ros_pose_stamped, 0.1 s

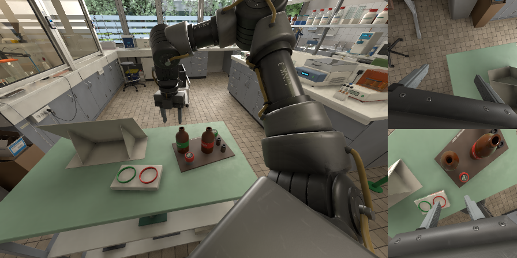R 531 -277 299, -1 1 -100, -73 -68 0, 56. L 668 444 349, 31 23 -92, 60 -80 0, 110. Head -39 38. Camera 117 -55 616, 60 -50 -62, -64 -77 0
right_pose: {position: {x: 0.5314, y: -0.2770, z: 0.2985}, orientation: {x: -0.917, y: 0.400, z: 0.005, w: 0.004}}
right_gripper: {position: 0.0562}
left_pose: {position: {x: 0.6682, y: 0.4437, z: 0.3487}, orientation: {x: -0.930, y: -0.309, z: -0.189, w: 0.062}}
left_gripper: {position: 0.1100}
head: {pan: -0.689, tilt: 0.672}

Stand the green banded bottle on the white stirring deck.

right_pose: {position: {x: 0.5625, y: -0.3179, z: 0.2734}, orientation: {x: -0.880, y: 0.474, z: 0.000, w: 0.003}}
left_pose: {position: {x: 0.6680, y: 0.4440, z: 0.3488}, orientation: {x: -0.930, y: -0.310, z: -0.189, w: 0.062}}
